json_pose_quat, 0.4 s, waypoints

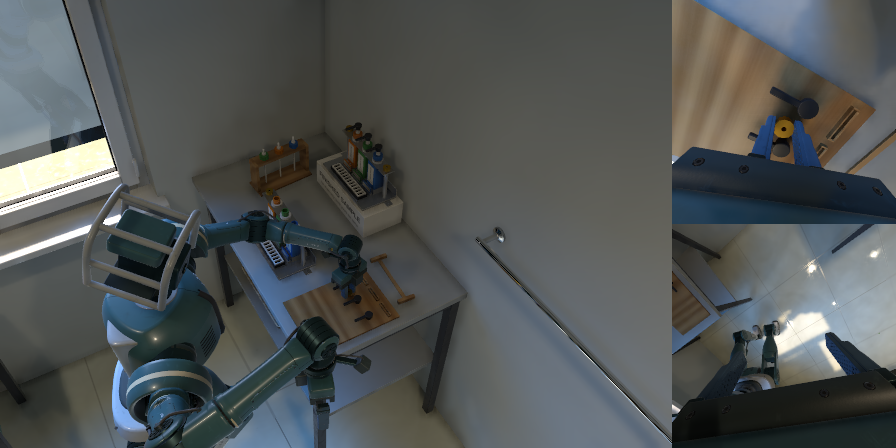R 362 -316 472, 0 0 -100, 0 -100 0, 110. L 538 274 30, -1 0 -100, 83 56 -1, 24. Base. Camera 282 -953 1640, 12 68 -72, 99 -16 1
{"right": {"position": [0.362, -0.316, 0.472], "rotation": [0.000, -1.000, 0.000, 0.000], "gripper": 0.110}, "left": {"position": [0.538, 0.274, 0.030], "rotation": [0.002, -0.466, -0.885, 0.003], "gripper": 0.024}, "base": [0.000, 0.000, 0.000]}

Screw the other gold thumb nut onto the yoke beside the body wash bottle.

{"left": {"position": [0.516, 0.301, 0.087], "rotation": [-0.001, -0.229, -0.973, 0.002], "gripper": 0.014}}
